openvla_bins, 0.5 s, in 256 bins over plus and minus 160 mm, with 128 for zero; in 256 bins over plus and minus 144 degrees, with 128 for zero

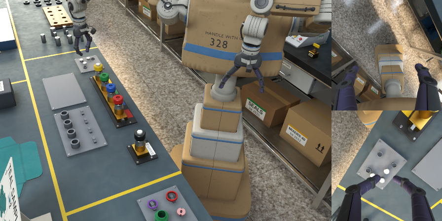R -409 -296 1542, -3 79 62, -48 53 -70, 28, tips 0 -23 146, 0 22 146. L 281 -86 1138, -4 78 63, -99 -12 9, 126, tips 0 75 146, 0 -74 147. Base. Camera 828, 4 -78 -63

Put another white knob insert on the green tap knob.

126 148 148 128 130 130 57 128 128 128 128 128 128 128 128 128 128 128 128 255 128 128 128 128 128 128 128 128 128
